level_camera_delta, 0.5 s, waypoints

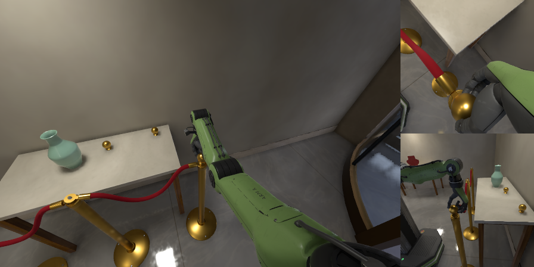R 7 606 498, 34 80 -50, -44 60 67, 43, tips 13 18 124, 24 74 125, 6 76 125, -10 40 59. Base. Camera 1547, 0 67 74, 100 0 0

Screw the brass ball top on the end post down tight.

R505500500503627497485t505532491i498485497m500484495r500501497 B500500500
